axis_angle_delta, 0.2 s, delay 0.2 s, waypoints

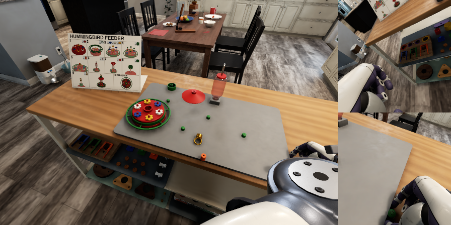R 122 -595 15, 30 23 -93, 61 -79 0, 14, tips 15 26 125, 15 67 126, 6 43 74, -10 40 66, -22 39 60. L 450 341 76, 8 -4 -100, -90 42 -9, 23, tips 17 -20 106, 16 -73 108, 6 -44 74, -10 -40 66, -21 -39 59. Base. Head -33 44. Camera 119 -44 547, 61 -39 -69, -54 -84 0

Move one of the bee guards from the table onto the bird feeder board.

right position: 0.0 0.0 -0.1; gripper: 0.0; thumb: -0.1 1.0 0.0; index: 0.1 -1.1 0.0; middle: 0.0 0.0 0.1; ring: 0.0 0.0 0.1; little: 0.0 -0.1 0.0
left position: 0.0 0.0 0.0; rotation: 0.57 0.81 0.11 0.4; gripper: 2.4; thumb: 0.0 0.0 0.0; index: 0.0 0.0 0.0; middle: 0.0 0.0 0.0; little: 0.1 0.1 0.0
base: 0.0 0.0 0.0
head: 0.4 0.0
